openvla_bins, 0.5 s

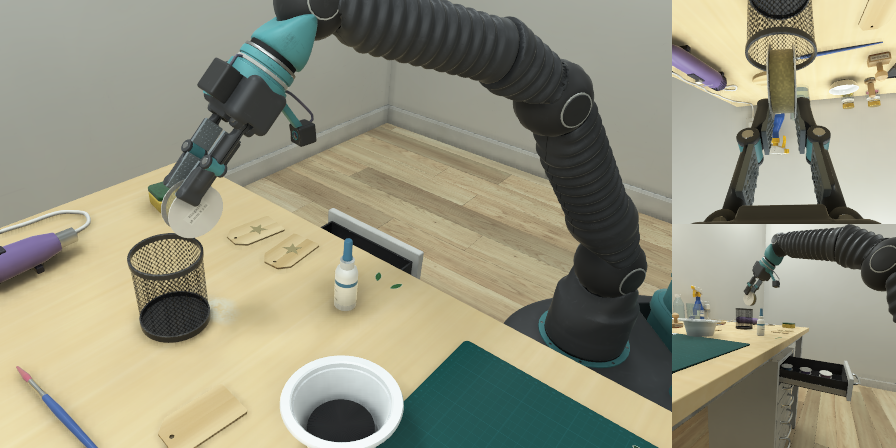R -159 -43 602, -57 82 3, 61 45 -66, 19. Camera 695, 3 -84 -54

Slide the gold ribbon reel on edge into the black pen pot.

102 165 130 140 137 114 23
